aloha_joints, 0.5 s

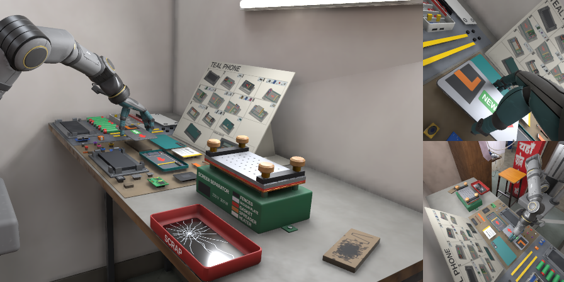R joints -146 -37 -109 99 -72 49 64, 544 157 54, 0 0 -100, 100 1 0, 74, tips 13 -1 105, 18 86 105, 3 85 105. Torso joints 397. Base. Camera 98 -946 353, 53 80 -26, 84 -54 4
[-2.557, -0.646, -1.905, 1.736, -1.256, 0.854, 1.122, 0.92, 0.013, -0.001, 0.105, 0.018, 0.086, 0.105, 0.003, 0.085, 0.105, 0.397, 0.000, 0.000, 0.000]

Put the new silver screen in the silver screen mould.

[-1.720, -0.493, -1.361, 2.166, -1.115, 0.685, 0.993, 0.74, 0.013, 0.003, 0.105, 0.018, 0.084, 0.106, 0.003, 0.083, 0.105, 0.397, 0.000, 0.000, 0.000]
